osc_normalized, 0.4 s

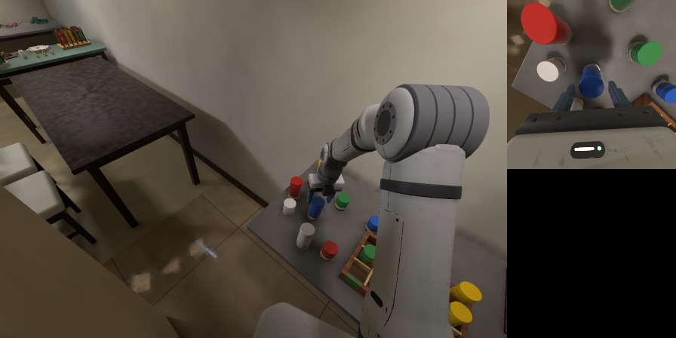R 550 171 117, 1 1 -100, 45 -89 0, 64. Base. Camera -3 184 773, 64 30 -71, 42 -91 0

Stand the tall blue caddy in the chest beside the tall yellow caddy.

[0.001, 0.000, -0.220, 0.000, 0.000, 0.000, -0.01, 0.000, 0.000, 0.000]
